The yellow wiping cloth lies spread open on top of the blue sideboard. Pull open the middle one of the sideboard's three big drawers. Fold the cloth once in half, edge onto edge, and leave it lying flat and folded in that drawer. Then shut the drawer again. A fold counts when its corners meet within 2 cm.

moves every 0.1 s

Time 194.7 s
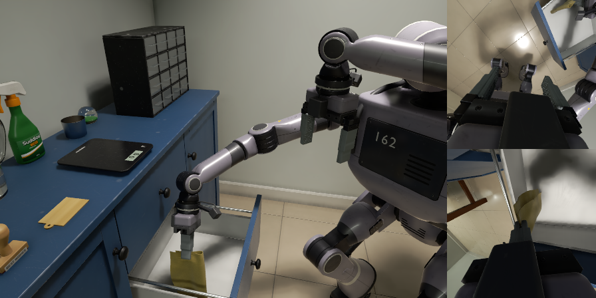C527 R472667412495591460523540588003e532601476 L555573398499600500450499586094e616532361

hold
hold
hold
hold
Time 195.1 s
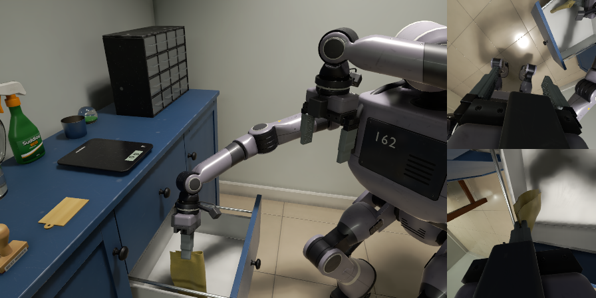C527 R472667412495591460523540588003e532601476 L555573398499600500450499586094e616532361

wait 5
R500501501
R502508507499500500500
R504515515498500501500
R505518520497500501500
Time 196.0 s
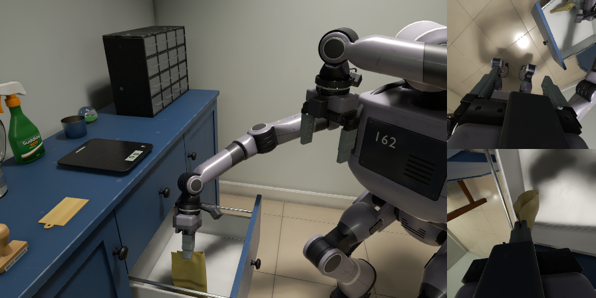C527 R473670415494591459523542588003e532603481 L555573398499600500450499586094e616532361

R505518522497500500500
R506518523497500500500
R506517524
R506516525498500501500
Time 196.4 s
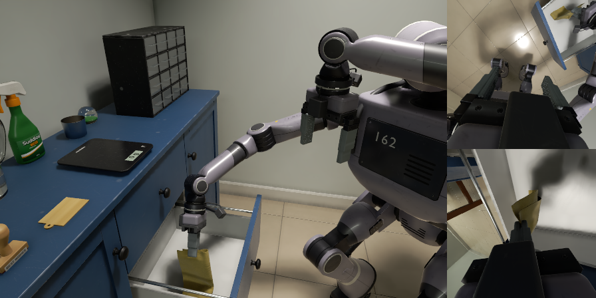C527 R476677423494589455523545586003e533608493 L555573398499600500450499586094e616532361

R506515525
R507516525
R506517524
R506518524
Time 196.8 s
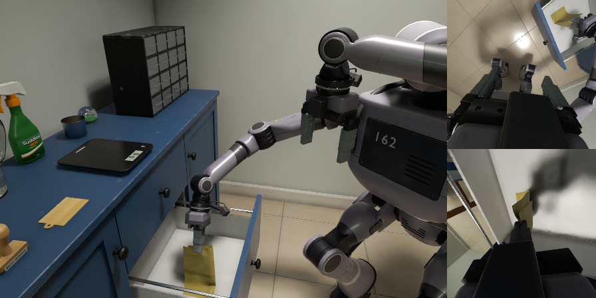C527 R479685435493589454523546586003e536611503 L555573398499600500450499586094e616532361

R506518524501500499500e504502514
R506519524502500499500
R506519523503500499500
R506521522503501500500
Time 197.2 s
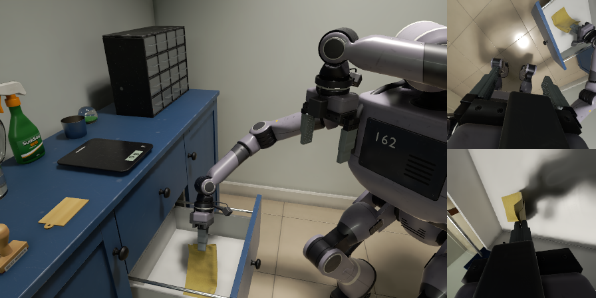C527 R481693445494590456523544587003e537612508 L555573398499600500450499586094e616532361

R505523521503500500500
R505525519503500499500
R504525517503500499500
R504526516504500499500
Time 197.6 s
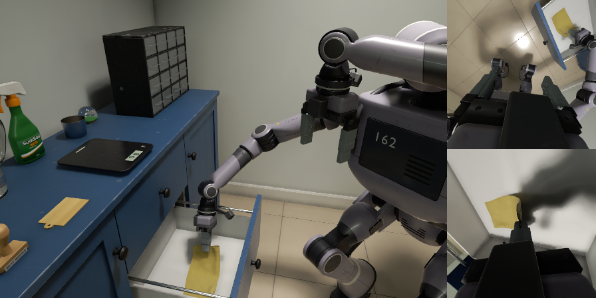C527 R483701453495592460523540589003e540616509 L555573398499600500450499586094e616532361

R504526516504500499500
R504525514503500499500
R503521512503500499500
R501513508
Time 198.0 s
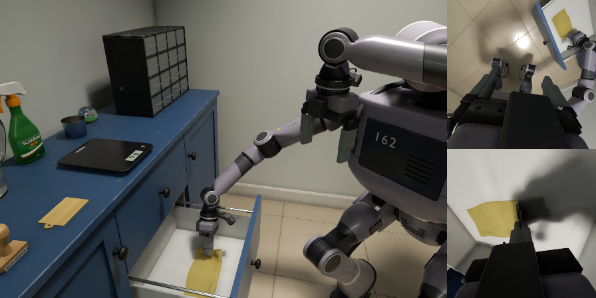C527 R485713460497594465524535591003e541621505 L555573398499600500450499586094e616532361

hold
hold
R501501500
hold
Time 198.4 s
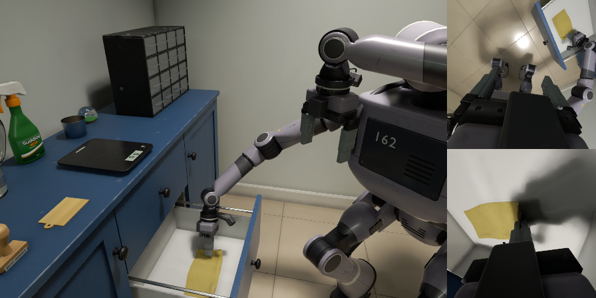C527 R485714460497594465524535591003e541622504 L555573398499600500450499586094e616532361

hold
R500501501500500500517
hold
hold
R501501500501501500500
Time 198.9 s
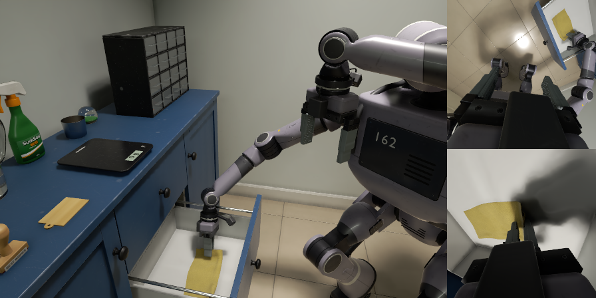C527 R485714461497594465524535591015e542622504 L555573398499600500450499586094e616532361

R501500500502500500500
R500499504506499500500
R501500509510498500500
R502500513514496499500
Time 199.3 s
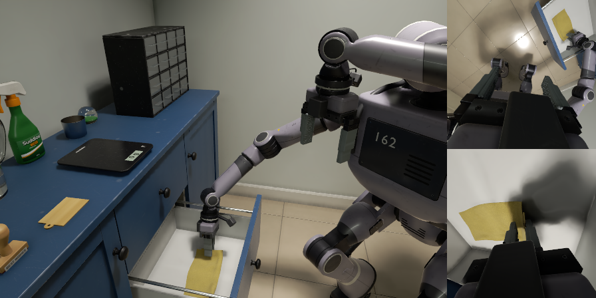C527 R486714462497596473523527594020e541620504 L555573398499600500450499586094e616532361

R503498515516496499500
R504491511514497499500
R506484509512498500500e492482508
R507475504507500500500e492478515
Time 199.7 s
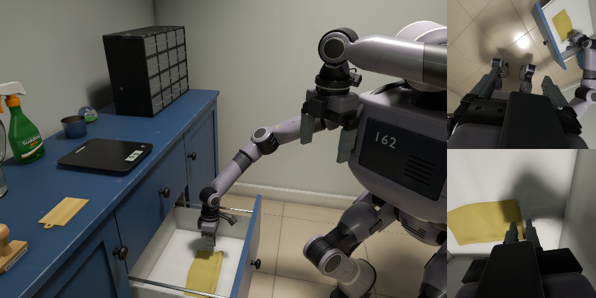C527 R487711467499600493518507598020e538615505 L555573398499600500450499586094e616532361

R506470498502502500500
R501465490498502500500
R496463484497502500500
R489461477495502500500
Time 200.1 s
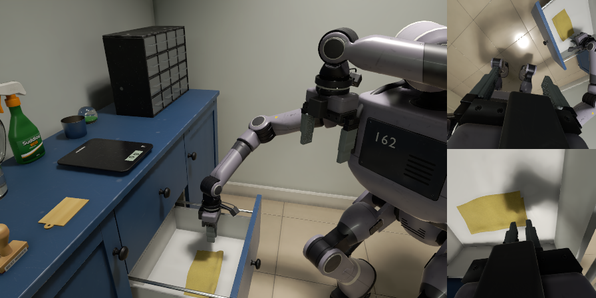C527 R488696464498600493521508597020e536607511 L555573398499600500450499586094e616532361

R483462473494502501500
R481462471493502501500
R481462472494502501500
R483468476495502501500e494488487
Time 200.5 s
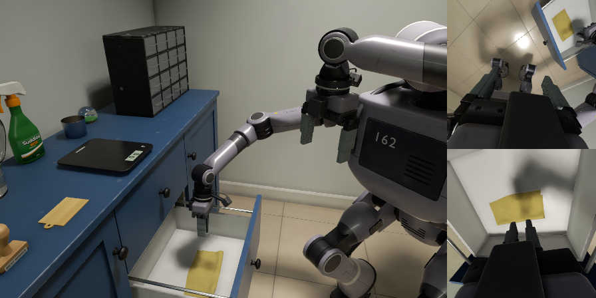C527 R480680453496599484524516596020e534603507 L555573398499600500450499586094e616532361

R487475479495501501500
R493486490
hold
hold
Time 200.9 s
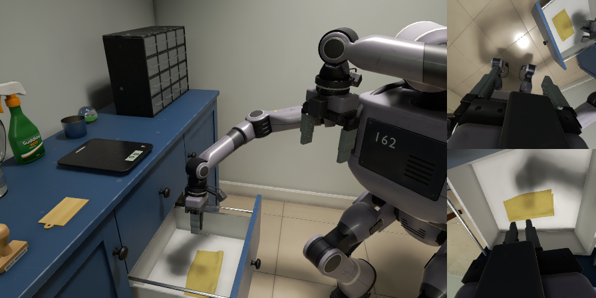C527 R477673447495598480525521595020e532600504 L555573398499600500450499586094e616532361

hold
hold
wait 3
R497511503503499504480
R494523506506497509500
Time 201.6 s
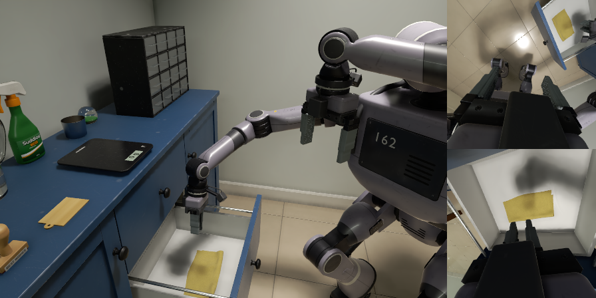C527 R476675448493598481524520595020e532600504 L555573398499600500450499586094e616532361

R493532507508495512500
R491534508509494514500
R490535509510494514500
R490535509510494514500
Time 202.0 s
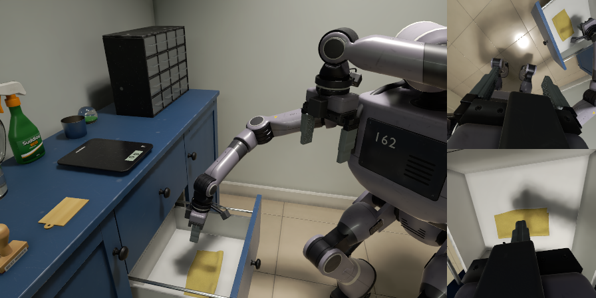C527 R473689451476597493513510599000e533606501 L555573398499600500450499586094e616532361

R491534508509495513500
R493534507507496511500e504515484
R495532504505497508500
R496529502503499505500
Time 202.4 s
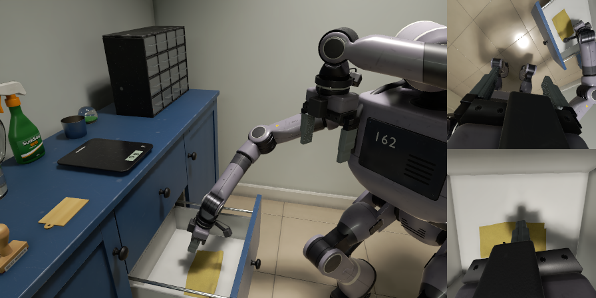C527 R469703454461592501505501600000e535612495 L555573398499600500450499586094e616531361

R498528502
R498525501
R499515500
hold
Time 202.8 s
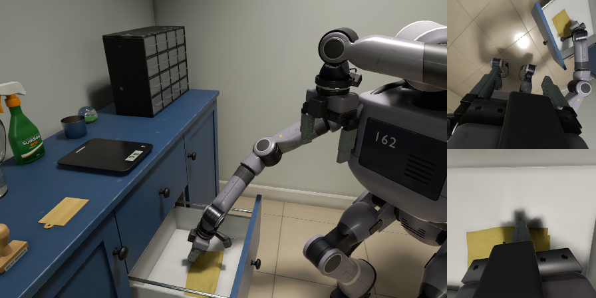C527 R469713454460591502505500600000e539620487 L555573398499600500450499586094e616532361

hold
hold
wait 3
R500499500
hold
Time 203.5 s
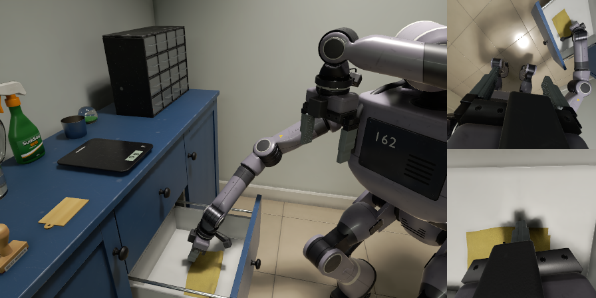C527 R469713454459591502505500600000e539619487 L555573398499600500450499586094e616532361

hold
hold
R500503500
R500506500
R500508500
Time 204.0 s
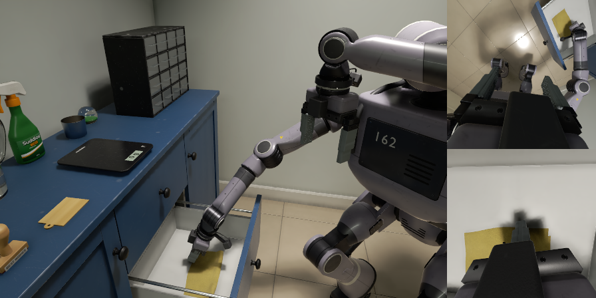C527 R469714454460591502505500600000e539620486 L555573398499600500450499586094e616532361

R500507500
R503505500
R506505500
R508505500
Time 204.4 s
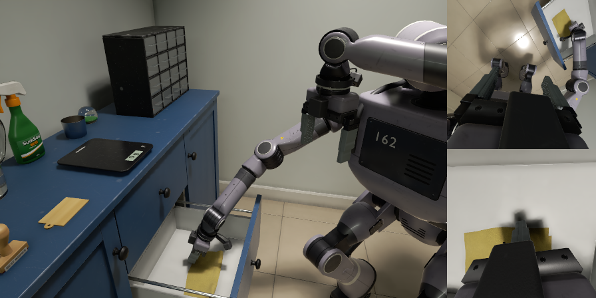C527 R469715454459591502505500600000e540621485 L555573398499600500450499586094e616531361

R509505500
R508505501
hold
R503505501
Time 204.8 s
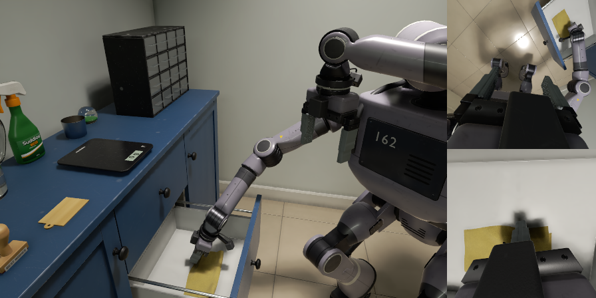C527 R471715454459591502505500600000e539620487 L555573398499600500450499586094e616532361

hold
hold
R504505501
R506504501
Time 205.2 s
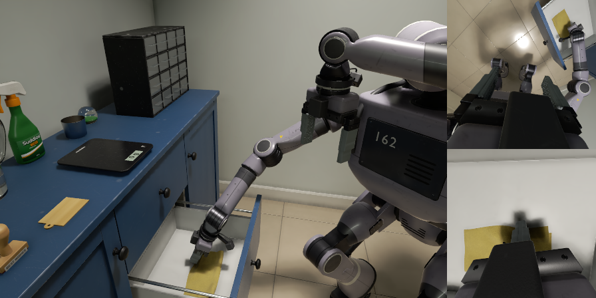C527 R471715454459591502505500600000e539620488 L555573398499600500450499586094e616532361

R507504501
R506504501
hold
hold
R503504500
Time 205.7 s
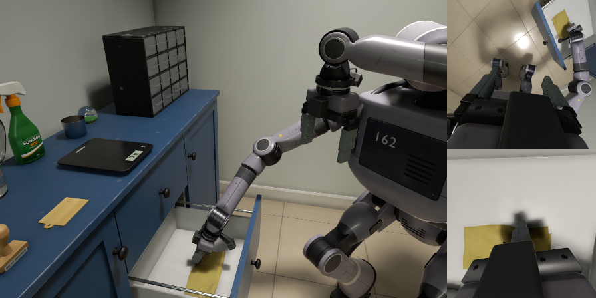C527 R472715454459591502505500600000e539620489 L555573398499600500450499586094e616532361

hold
hold
R502494501500500499500
R501484501499500497500
